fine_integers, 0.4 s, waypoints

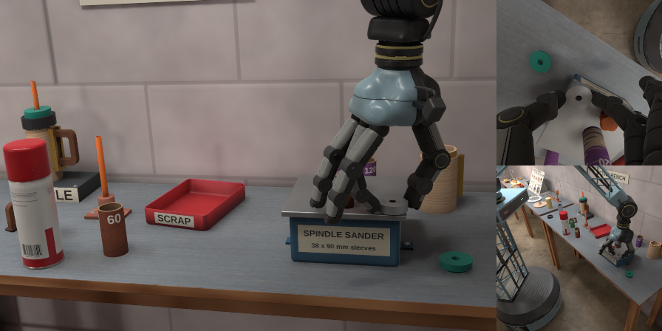R 802 -90 105, -4 1 -100, -95 31 4, 36, tips 0 -31 176, 30 95 176, 0 28 178, -30 94 176. Base. Camera 216 -708 424, 48 82 -30, 85 -52 -6
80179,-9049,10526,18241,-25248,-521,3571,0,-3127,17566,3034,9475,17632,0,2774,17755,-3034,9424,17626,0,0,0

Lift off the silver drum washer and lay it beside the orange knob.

80171,-9032,10334,17552,-25731,-558,3950,0,-3326,17529,3034,9464,17641,0,2933,17759,-3034,9417,17627,73,0,0
